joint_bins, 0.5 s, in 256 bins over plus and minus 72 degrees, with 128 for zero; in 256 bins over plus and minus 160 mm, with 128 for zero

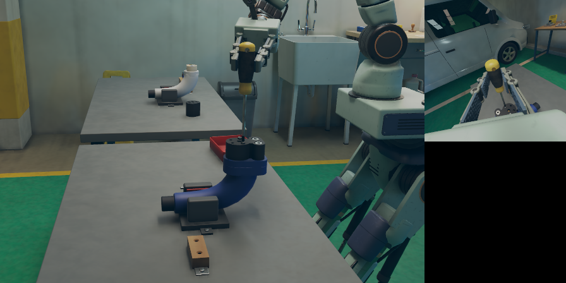R joints 10 17 22 130 106 55 31, 475 315 337, 34 90 -26, 94 -35 2, 32. Torso joints 345. Base. Camera 689 1253 476, -15 -94 -30, -99 15 2

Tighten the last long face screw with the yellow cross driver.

124 120 130 137 152 122 118 0 128 128 128 128
